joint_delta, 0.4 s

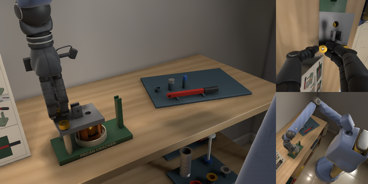R joints 126 -18 -108 86 -61 36 18, 583 392 123, 0 -1 -100, -100 0 0, 19, tips 0 -21 177, 15 21 179, -15 20 178. Torso joints 570. Camera -75 464 481, 79 -40 -46, -47 -88 -4

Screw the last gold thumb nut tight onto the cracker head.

R446512559488408450890482t500522490i500482493m500484493
